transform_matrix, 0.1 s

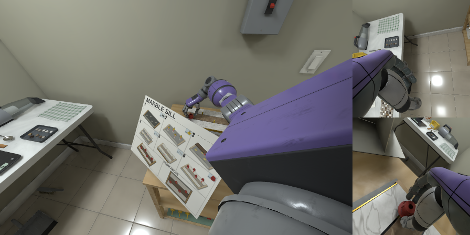R 439 -565 58, 0 0 -100, 69 72 0, 35, tips 15 22 124, 24 72 126, 6 72 126, -10 40 66. L 558 292 503, -37 21 -91, -79 44 42, 30, tips 15 -24 125, 23 -69 125, 6 -69 125, -10 -40 66. Base. Head -49 41. Camera 122 -63 547, 50 -56 -66, -75 -66 0
right matrix: -0.722 0.692 -0.003 0.439 0.692 0.722 0.001 -0.565 0.003 -0.001 -1.000 0.058; gripper: 0.035; thumb: 0.015 0.022 0.124; index: 0.024 0.072 0.126; middle: 0.006 0.072 0.126; ring: -0.010 0.040 0.066
left matrix: -0.486 -0.793 -0.367 0.558 -0.874 0.440 0.207 0.292 -0.002 0.421 -0.907 0.503; gripper: 0.030; thumb: 0.015 -0.024 0.125; index: 0.023 -0.069 0.125; middle: 0.006 -0.069 0.125; ring: -0.010 -0.040 0.066
base: 0.000 0.000 0.000
head: -0.848 0.721

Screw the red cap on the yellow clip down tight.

right matrix: -0.710 0.705 0.003 0.440 0.704 0.710 -0.005 -0.565 -0.006 -0.002 -1.000 0.056; gripper: 0.017; thumb: 0.015 0.033 0.124; index: 0.024 0.061 0.126; middle: 0.006 0.061 0.126
left matrix: -0.486 -0.793 -0.367 0.559 -0.874 0.440 0.207 0.292 -0.002 0.422 -0.907 0.503; middle: 0.006 -0.069 0.126
head: -0.845 0.721
